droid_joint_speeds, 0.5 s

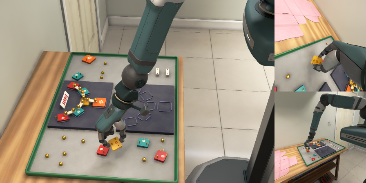R joints -30 65 94 -7 7, 543 301 80, -17 -1 -99, 90 40 -16, 17, tips 16 24 125, 15 70 126, 6 44 66. Torso joints 875. Base. Camera 392 1045 945, 8 -75 -66, -100 -10 -1

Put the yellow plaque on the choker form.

[0.05, -0.01, -0.18, 0.83, -1.27, 0.97, 0.000, 0.002, -0.001, 0.002, -0.003, -0.002, 0.000, 0.002, -0.005, 0.000, 0.000, 0.000, 0.000]
